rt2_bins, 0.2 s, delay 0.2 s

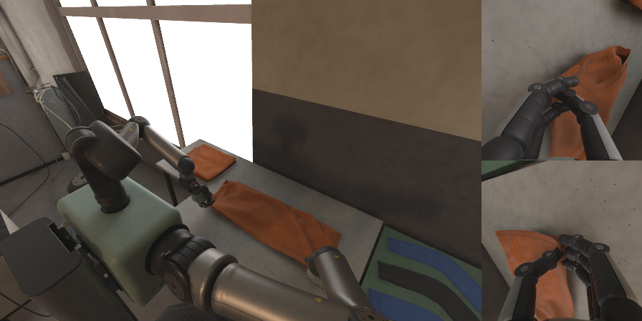R 451 -454 52, 42 1 -91, -90 6 -42, 0, tips 0 -5 143, 23 5 144, 0 12 147, -23 6 145. L 480 151 59, 43 0 -90, 90 -6 43, 0, tips 0 -7 141, 23 15 138, 0 -19 152, -23 13 138. Base. Camera -70 -500 924, 64 50 -59, 59 -81 -4

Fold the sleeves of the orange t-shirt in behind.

0 125 128 124 128 128 128 255 128 128 128 128 128 128 128 128 128 128 128 128 124 128 124 128 128 128 255 128 128 128 128 128 128 128 128 128 128 128 128 128 128 128
